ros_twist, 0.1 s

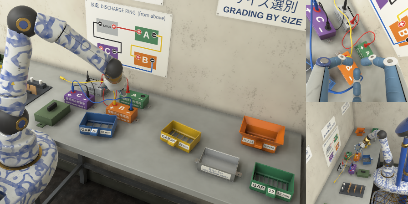R 478 -186 1002, 64 28 -71, 52 -84 13, 21, tips 0 -18 133, 16 9 132, -17 10 133. Base. Camera -565 -754 1690, 79 30 -54, 39 -92 6

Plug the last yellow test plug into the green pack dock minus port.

twist: {linear: {x: 0.000, y: 0.000, z: 0.000}, angular: {x: 0.00, y: 0.00, z: 0.00}}
gripper: {position: 0.020}
thumb: {thumb_x: 0.000, thumb_y: 0.000, thumb_z: 0.000}
index: {index_x: 0.000, index_y: 0.000, index_z: 0.000}
middle: {middle_x: 0.000, middle_y: 0.000, middle_z: 0.000}
cmd_vel: {linear: {x: 0.000, y: 0.000}, angular: {z: 0.00}}
